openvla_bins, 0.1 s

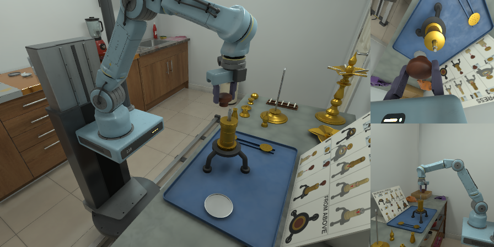R 140 -86 632, 3 85 53, 91 -25 34, 46. Base. Camera 552, -3 -85 -52

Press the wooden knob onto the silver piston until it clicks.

133 125 131 129 128 129 128 128 128 128
